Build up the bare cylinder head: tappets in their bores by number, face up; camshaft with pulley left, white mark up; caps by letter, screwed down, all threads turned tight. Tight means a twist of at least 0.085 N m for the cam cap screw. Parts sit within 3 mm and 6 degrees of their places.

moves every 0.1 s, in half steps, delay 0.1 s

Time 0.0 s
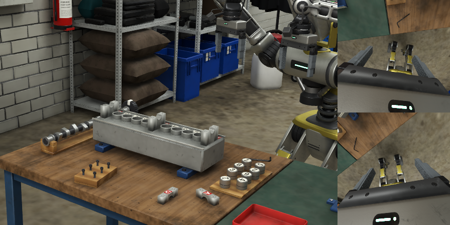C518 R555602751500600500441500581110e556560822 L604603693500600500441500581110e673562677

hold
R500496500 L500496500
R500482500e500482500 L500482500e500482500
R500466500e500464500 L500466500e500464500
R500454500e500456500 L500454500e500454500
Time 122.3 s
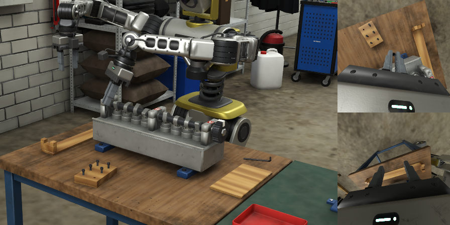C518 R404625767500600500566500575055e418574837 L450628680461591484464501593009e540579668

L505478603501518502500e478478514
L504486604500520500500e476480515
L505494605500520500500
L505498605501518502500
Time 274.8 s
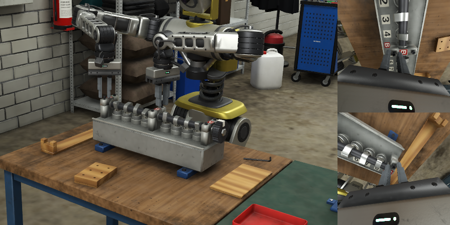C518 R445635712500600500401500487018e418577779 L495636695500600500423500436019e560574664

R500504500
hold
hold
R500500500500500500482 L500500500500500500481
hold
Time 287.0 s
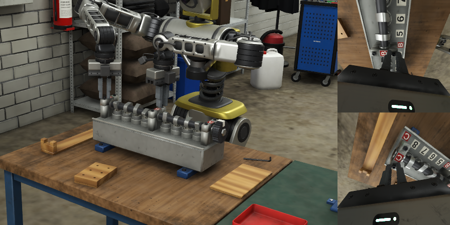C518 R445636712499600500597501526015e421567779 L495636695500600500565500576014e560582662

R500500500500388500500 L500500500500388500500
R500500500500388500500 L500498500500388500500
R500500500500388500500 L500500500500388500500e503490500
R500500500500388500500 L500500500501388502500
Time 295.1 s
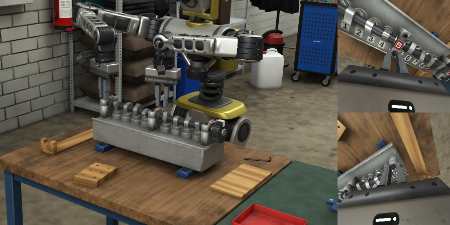C518 R445636712500600500430500571016e418575779 L495636695500600500402500519015e560577663

R500500500500388500500 L500500500501388502500
R500500500500388500500 L500500500500388500500e498486504
R500500500500412500500 L500500500500412500500
R500500500500456500500 L500500500500458500500
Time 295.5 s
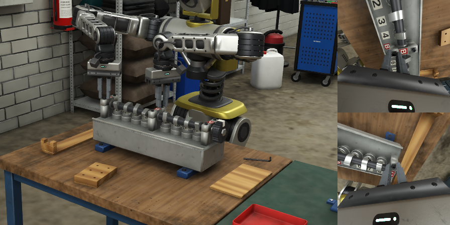C518 R445636712500600500400500496016e418578779 L495636695500600500420500440015e560574664

hold
hold
L500500500500500500500
hold
hold
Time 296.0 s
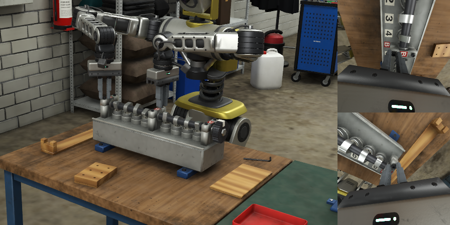C518 R445636712500600500403500477016e418578779 L495636695500600500433500426015e560574664

R500500500500500500485 L500500500500500500485
hold
hold
hold
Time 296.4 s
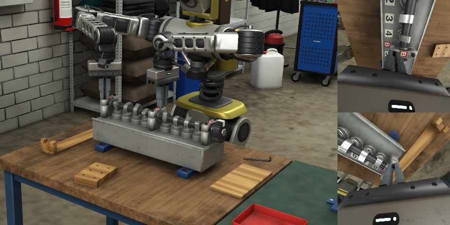C518 R445636712500600500403500476009e418578779 L495636695500600500433500426008e560574664

R500500500500526500500e501490502 L500500500500526500500
R500500500500570500500 L500500500500570500500
R500500500500600500500 L500500500500600500500
R500500500500610500500 L500500500500610500500
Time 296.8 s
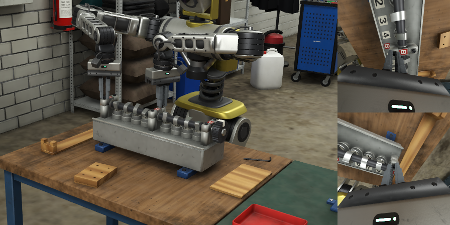C518 R445636712500600500401500510009e418577779 L495636695500600500412500452008e560575664

R500500500500612500500 L500500500500612500500e497508500
R500500500500612500500e504482502 L500498500500612500500
R500500500500612500500 L500498500500612500500
R500500500500612500500 L500498500500612500500
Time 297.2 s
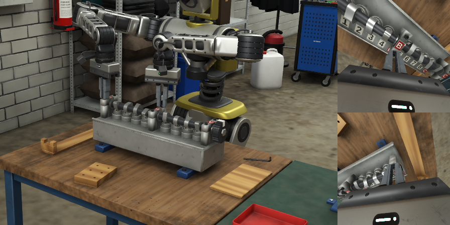C518 R445636712500600500440500580009e418575779 L495636695500600500405500533008e560577663

R500500500500612500500 L500498500500612500500e497506500
R500500500500612500500 L500498500500612500500
R499500498500614500500 L500498500500612500500
R499500498500614500500e506482500 L500498500500612500500
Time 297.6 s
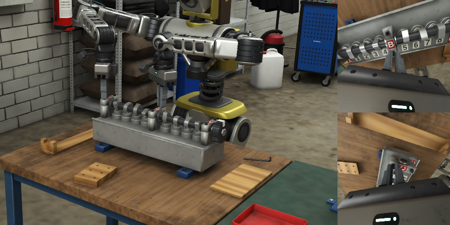C518 R445636712500600500530500596009e419572779 L495636695500600500470500595008e560580663

R499500498501612502500 L500498500500612500500
R499500498501612502500 L500498500500612500500e500502500
R499500498500612500500 L500498500500614500500
R499500498498612501500 L500498500500614500500
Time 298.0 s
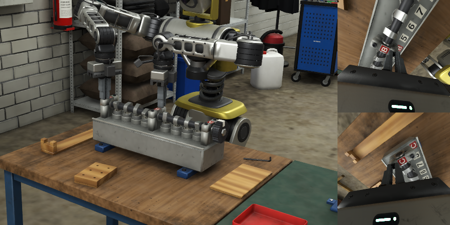C518 R445636712500600500591500542009e421568779 L495636695500600500551500586008e559582662

R499500498498612501500e508478501 L502498499500612500500
R499500498498612501500 L502498499500612500500
R499500498500614500500 L502498499500612500500e500502500
R497498500501614502500 L500498500500612500500
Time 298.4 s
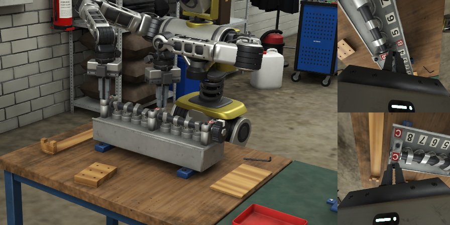C518 R445636712500600500592500461009e422564779 L495636695500600500598500520008e559584662

R497498500501612502500 L500498500500612500500
R497498500500612503500e513474497 L500498500500612500500e500504500
R499498498500612503500 L499498498500612500500
R499498498500612500500 L499498498500612500500
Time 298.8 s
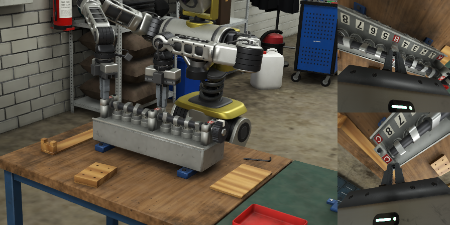C518 R445636712500600500533500406009e425559778 L495636695500600500581500441008e559585662

R497498500500612500500 L499498498500612500500
R497498500501614502500e520472496 L499498498498612501500e500500500
R497498500501614502500 L499498498498612501500
R497498500501612502500 L500498500500614500500
